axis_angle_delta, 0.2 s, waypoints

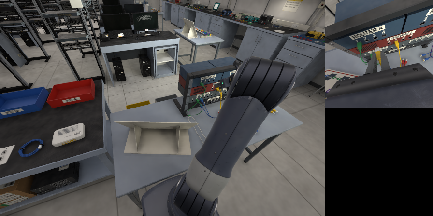R 494 -408 315, 71 -1 -71, -1 -100 1, 13. Base. Head -20 45. Camera 17 124 753, 66 -24 -71, -34 -94 0

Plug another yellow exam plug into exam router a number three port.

position: 2.0 -0.1 -0.8; rotation: 0.04 -0.99 0.12 0.1; gripper: 0.0
base: 0.0 0.0 0.0
